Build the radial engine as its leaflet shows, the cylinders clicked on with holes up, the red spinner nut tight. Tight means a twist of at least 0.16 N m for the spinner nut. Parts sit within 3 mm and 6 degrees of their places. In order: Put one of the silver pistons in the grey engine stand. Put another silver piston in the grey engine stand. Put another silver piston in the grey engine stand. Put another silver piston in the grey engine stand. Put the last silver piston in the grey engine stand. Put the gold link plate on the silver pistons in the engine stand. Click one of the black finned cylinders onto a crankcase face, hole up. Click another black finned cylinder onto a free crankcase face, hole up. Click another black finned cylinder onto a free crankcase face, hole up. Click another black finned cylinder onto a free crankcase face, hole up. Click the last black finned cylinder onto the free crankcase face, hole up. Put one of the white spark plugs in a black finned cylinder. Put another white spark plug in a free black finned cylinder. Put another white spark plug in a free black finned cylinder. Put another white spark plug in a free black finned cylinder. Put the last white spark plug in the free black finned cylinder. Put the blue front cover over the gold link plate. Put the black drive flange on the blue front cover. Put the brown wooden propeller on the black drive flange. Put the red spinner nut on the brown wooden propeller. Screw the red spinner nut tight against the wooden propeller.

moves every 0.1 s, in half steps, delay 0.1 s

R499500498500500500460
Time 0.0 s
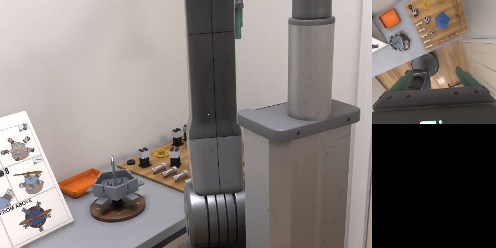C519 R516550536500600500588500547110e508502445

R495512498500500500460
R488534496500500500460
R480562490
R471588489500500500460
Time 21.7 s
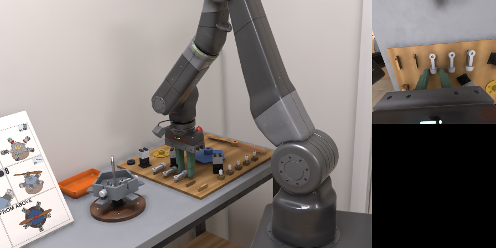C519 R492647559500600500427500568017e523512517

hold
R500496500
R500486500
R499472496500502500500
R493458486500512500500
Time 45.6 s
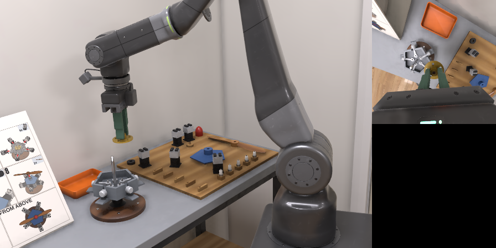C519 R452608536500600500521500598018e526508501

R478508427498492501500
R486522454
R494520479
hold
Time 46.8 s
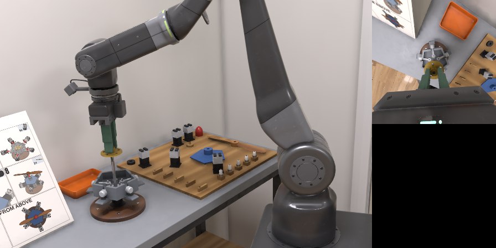C519 R448611522500600500517500599018e525508495

R502504499
R502510499501500502500
R502516499
R503518501
R501530502
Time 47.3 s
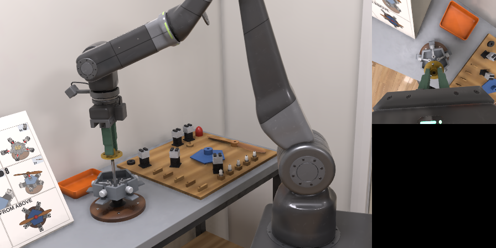C519 R448613522499600500517500599018e524508495

R502542499
R502548499
R502548499
R502544499
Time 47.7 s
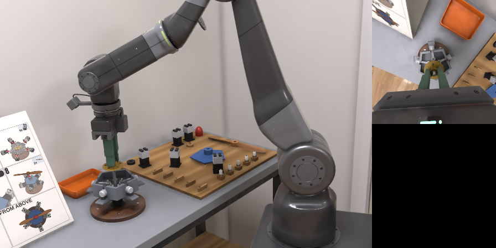C519 R448621522499600500517500599018e520510496

R502538499
R502530499
R502522499
R502512499
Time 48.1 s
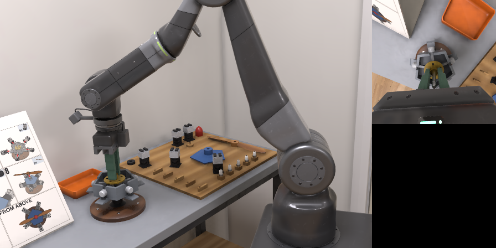C519 R448630522499600500517500599018e515512497

hold
hold
R502500499500500500514
R502500499500500500513
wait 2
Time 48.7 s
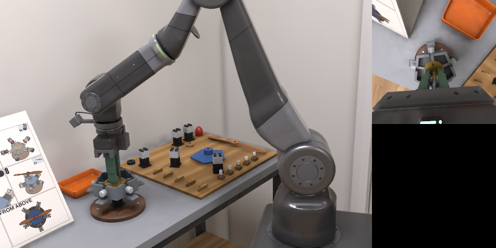C519 R448631522499600500517500599018e514513497

hold
hold
R503488501
R503470501
R502438499
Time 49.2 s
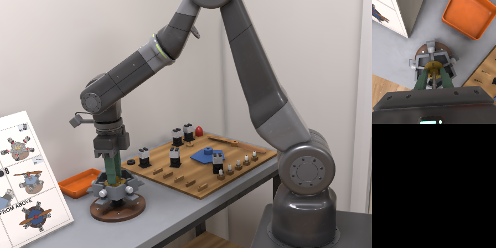C519 R448631522500600500517500599031e514513497

R502408499
R505386507500502500509
R509378520500504500500
R519394546500508500500
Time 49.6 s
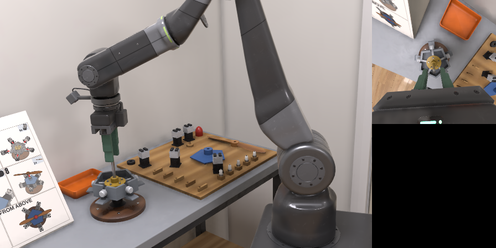C519 R448613523499600500518500598031e524508496

R531428580500512500500
R540468605499516498500
R543504614499520498500
R542526615500520500500
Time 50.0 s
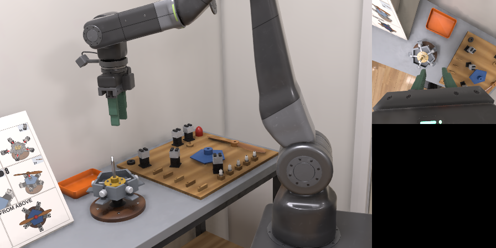C519 R454597538499600500526500597040e532506499

R543538612502518499500
R542542610502518499500
R542544610502520499500
R542544610502520499500
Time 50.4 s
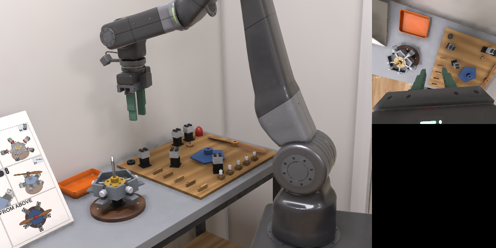C519 R462604562499600500539501592040e528508508

R542542610502518499500
R542542610502518499500
R542542610500518500500
R541544608500518500500
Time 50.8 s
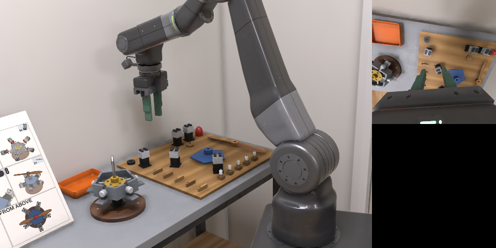C519 R471613586500600500552500586040e524513521

R540542605502518499500
R538542599502516499500
R536544593502516499500
R532542578502514499500
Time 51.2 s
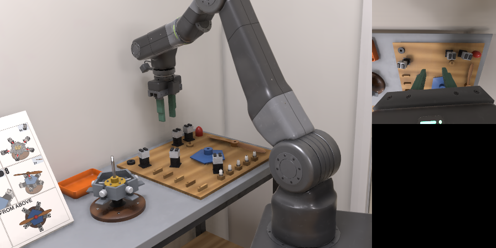C519 R480622609500600499562501578040e520521537

R524536553502510499500
R512524528
R503512509
hold
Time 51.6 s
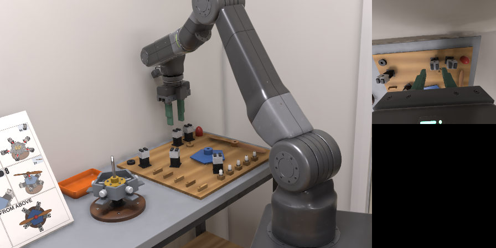C519 R485630621500600499568500574040e519528547

hold
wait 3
R501496496
hold
hold
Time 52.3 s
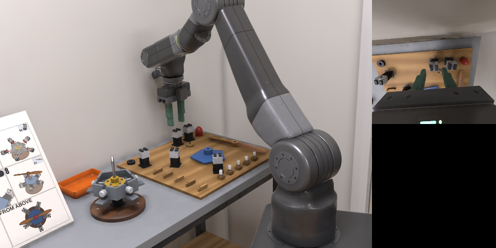C519 R485630622500600500568500574040e519528547

hold
R501520497500502500500
R503540497
R501546497500502500500
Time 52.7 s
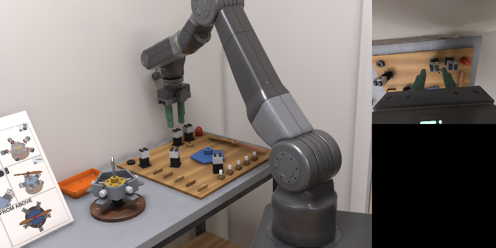C519 R485633621500600500568500573040e518528547

R501538497501502502460
R501522497
hold
hold
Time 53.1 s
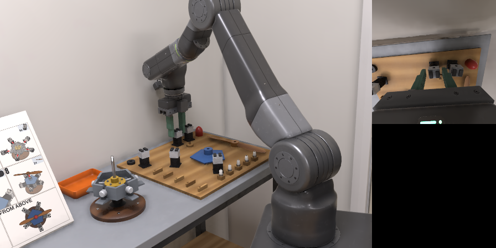C519 R485640621500600500569500572040e517531550

R501498497
hold
R501494497
R502476495
R504454488500502500500
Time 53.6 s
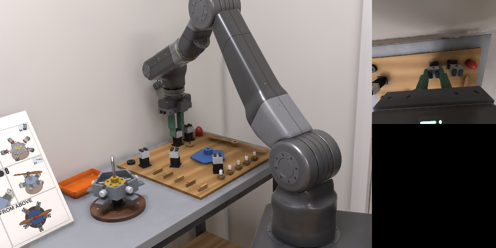C519 R485640621500600500569500572025e517531550

R507438468500508500500
R514434444500514500500
R519444419500522500500
R525462399500526500500
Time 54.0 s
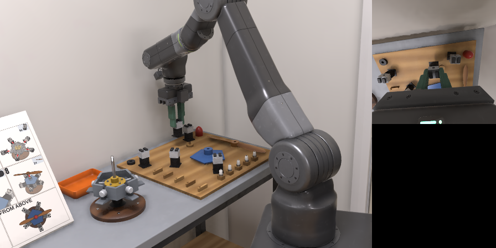C519 R486629615499600500573500568025e521524542

R529478385499530498500
R530490377499532498500
R529502379500532500500
R528514388498530501500
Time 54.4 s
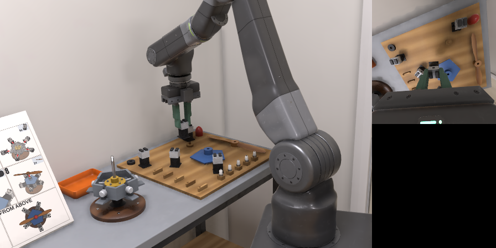C519 R492624592500600501586500551025e529513525

R524534406498526501500
R518550426498520501500
R511554454500512500500
R506548476
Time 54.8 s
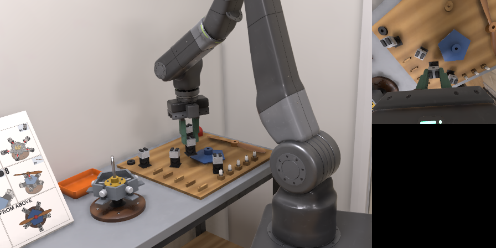C519 R496629573500600500594500535025e534508515

R501530491
R501510497
hold
hold
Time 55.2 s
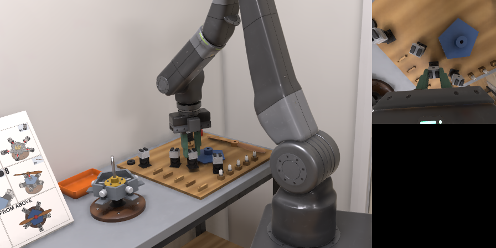C519 R497637569500600500595500532025e531510517

hold
hold
hold
R500500500
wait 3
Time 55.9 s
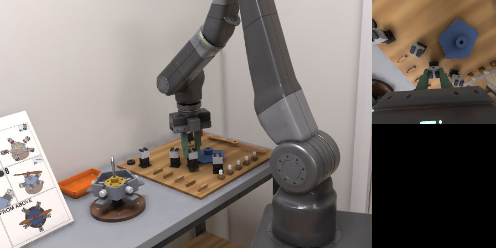C519 R497637569500600500595500532025e531510517

R502510499498502501500
R502520499498502501515
R500516500
R499506498
hold
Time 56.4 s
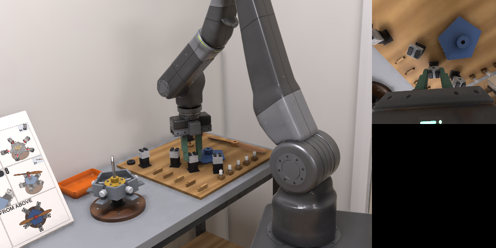C519 R497640569500600499595501531039e529511519

R501496497
R500482500497500499500
R501468502488500496500
R499470504458500485500
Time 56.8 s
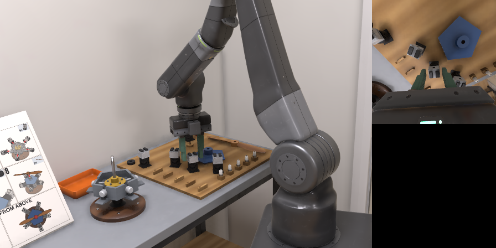C519 R497639569500600499595500531040e529510518

R497476510430500476500
R495482515413500472500
R495482515413500472500
R498484511430498476500
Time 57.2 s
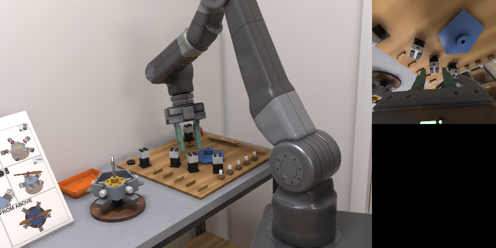C519 R496633571514589457595500531040e521520535

R498488507451498484500
R501492502474500492500
hold
hold
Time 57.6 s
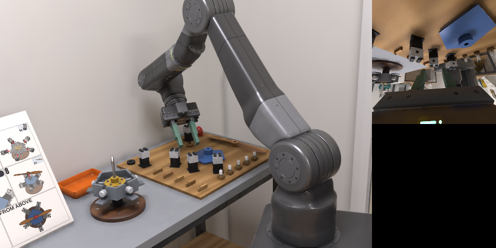C519 R495631573524565428595500531040e513534550

hold
R501500497
hold
R501500496
hold
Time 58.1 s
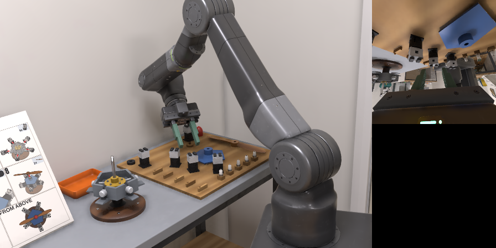C519 R496631573524564427595500531040e513534551

hold
R503498497
hold
hold
R503520490
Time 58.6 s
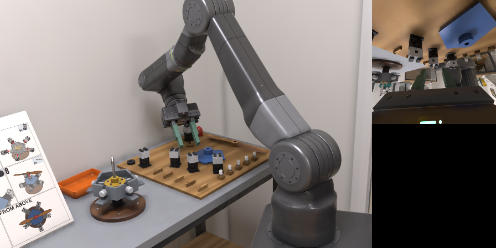C519 R496631573524564427595500531040e513534551

R506538481
R510540475
R511530473500500500460
R508516480
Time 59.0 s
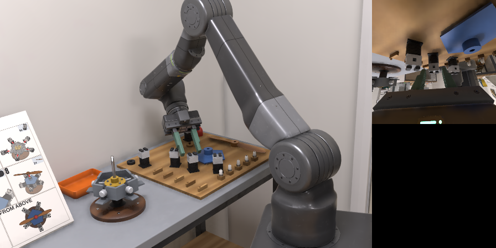C519 R497637570524564427595500531040e512535551

hold
hold
hold
hold
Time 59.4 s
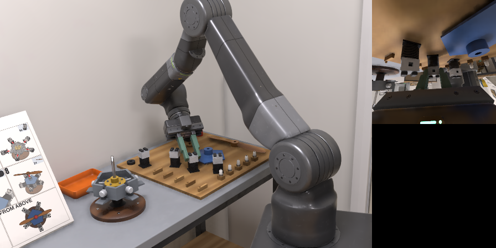C519 R498640568524564427595500531025e511535551

R501496497502500499500
R501482496505494502500
R499468492513484506500
R494462483531464514500
R488464472547442525500
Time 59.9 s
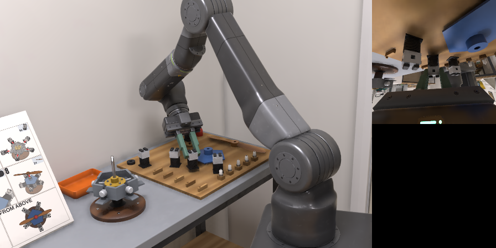C519 R497636567526568431593501536025e512532547

R481470466554428538500
R477476466551422547500
R471480466544422556500
R467482461536422564500
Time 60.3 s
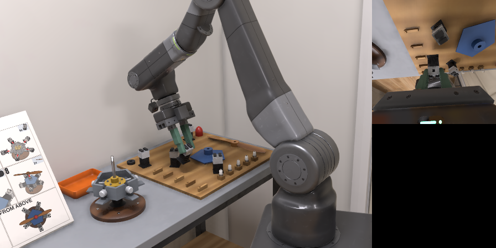C519 R494631562530590469570501571025e520515521

R463484456527422569500
R460484453516424569500
R462488454506432564500
R465494455497442556500
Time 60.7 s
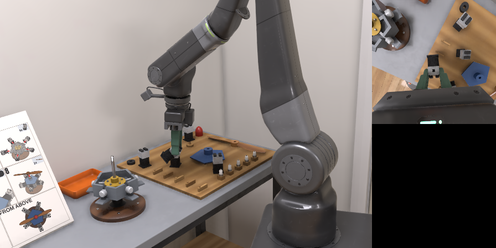C519 R485627552486599501511501599025e540505503

R465500455492446550500
R460514449487446547500
R455524446483448547500
R460530459485464535500
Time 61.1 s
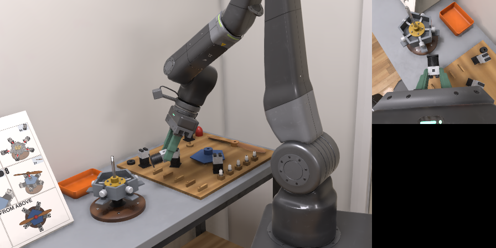C519 R478628542453587484468500595025e543504504

R470532475490480519500
R482522485
hold
R499500498
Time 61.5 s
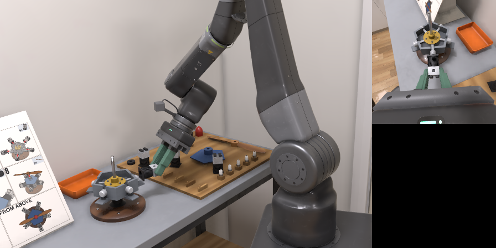C519 R471634535444577469451500587025e534508514

hold
hold
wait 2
R501498502
hold
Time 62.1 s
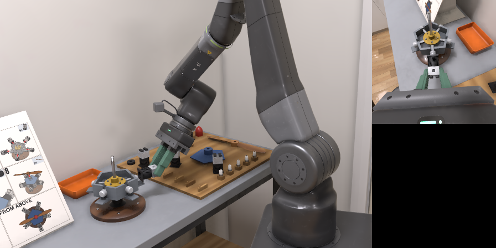C519 R471634535444577469452500588025e533508515

hold
hold
R499506496
R496512495500498500500
R491508493
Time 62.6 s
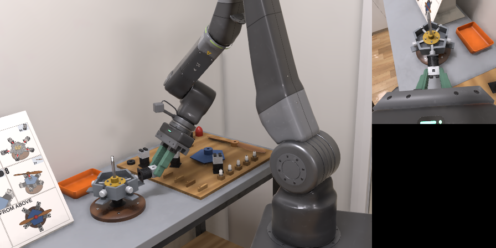C519 R471635535444577469452500588025e533508515

R487500492
R486498490
R486500490
R488500491
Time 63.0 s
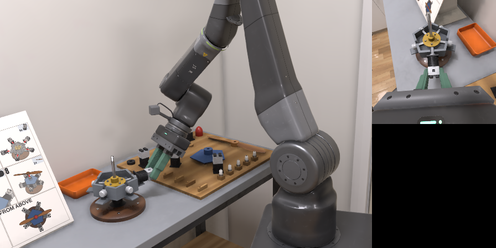C519 R468636534444577468451500587025e531509515

R491500493
R494498496
hold
hold
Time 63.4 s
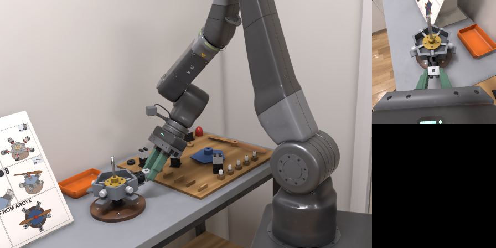C519 R467636533444577469451500587025e530509515

R499500498
R502500499
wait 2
R502500499501500502514
R502500499501500502512
